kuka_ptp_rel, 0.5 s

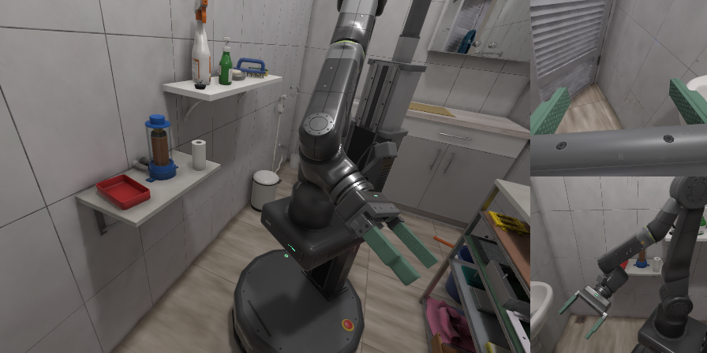R joints -37 10 115 98 50 36, 259 371 192, 1 96 -29, 93 9 36, 110. Torso joints 305. Base. Camera 593 442 443, -52 -70 -49, -83 55 11

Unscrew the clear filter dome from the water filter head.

PTP_REL {A1 5.90, A2 1.27, A3 -4.06, A4 -7.70, A5 3.44, A6 8.30}
